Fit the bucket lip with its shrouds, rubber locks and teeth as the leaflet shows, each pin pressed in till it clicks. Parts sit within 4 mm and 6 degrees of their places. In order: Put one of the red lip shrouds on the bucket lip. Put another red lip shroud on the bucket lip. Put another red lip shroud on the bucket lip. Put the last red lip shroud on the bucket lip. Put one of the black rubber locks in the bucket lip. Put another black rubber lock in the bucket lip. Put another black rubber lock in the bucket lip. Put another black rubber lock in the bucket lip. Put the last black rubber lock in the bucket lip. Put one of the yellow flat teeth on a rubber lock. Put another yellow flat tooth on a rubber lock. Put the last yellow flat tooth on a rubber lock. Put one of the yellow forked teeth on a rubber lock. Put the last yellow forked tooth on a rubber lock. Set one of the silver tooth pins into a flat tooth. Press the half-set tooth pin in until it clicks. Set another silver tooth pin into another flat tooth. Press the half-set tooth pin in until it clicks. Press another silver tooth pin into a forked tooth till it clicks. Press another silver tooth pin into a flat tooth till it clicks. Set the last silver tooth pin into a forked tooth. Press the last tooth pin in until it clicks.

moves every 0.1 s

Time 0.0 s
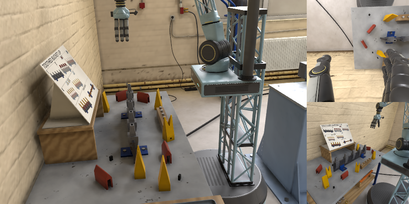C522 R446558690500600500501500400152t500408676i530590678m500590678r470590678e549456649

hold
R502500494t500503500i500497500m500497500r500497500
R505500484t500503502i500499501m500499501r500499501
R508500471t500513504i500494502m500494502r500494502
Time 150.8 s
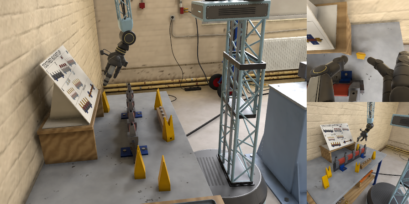C522 R422612628450586492500510600057t500459676i530618663m500538678r470625657e461437621

R496501510496506501500e498504518
R498501505i500505496e499502509
Ri500503497
hold
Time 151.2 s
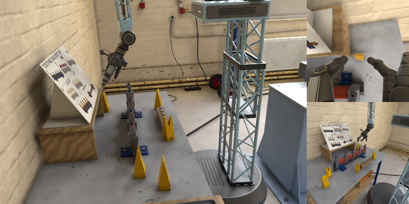C522 R421612630450586491503512599057t500459676i530624658m500538678r470625657e461438626

hold
R500504500
R500510500
R500515500
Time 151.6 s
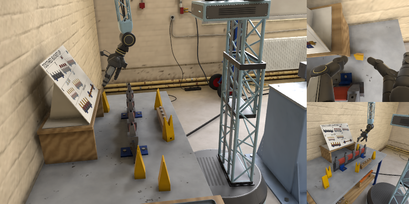C522 R421615630450586491503512599057t500459676i530625657m500538678r470625657e460439626

R500517499
R500515499500500501500
R500513500
R500508500
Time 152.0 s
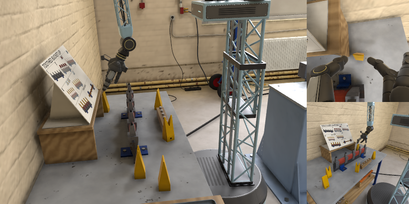C522 R421621630449586491503512599057t500459676i530625657m500538678r470625657e458446626

hold
hold
hold
R500500501500499500500
hold
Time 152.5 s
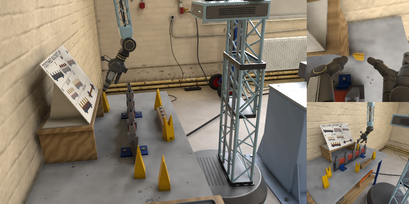C522 R421621630449586491503512599057t500459676i530625657m500538678r470625657e458447626

R500504501
R500508500
R498513499e496513495
R496515500
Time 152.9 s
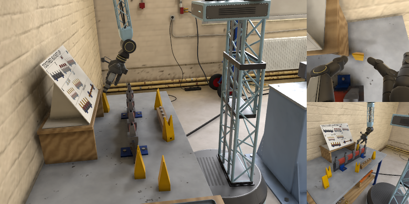C522 R421624630449586491502512599057t500459676i530625657m500538678r470625657e457449626

R496517499
R496518500
R495519500
R496520500
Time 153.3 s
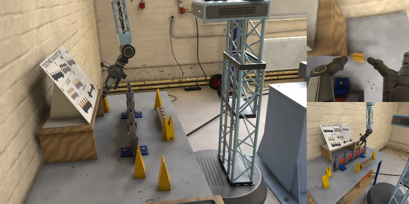C522 R419631630449586490502512599057t500459676i530625657m500538678r470625657e455457626

R496519499
R496518499e497518496
R496517500
R497516500
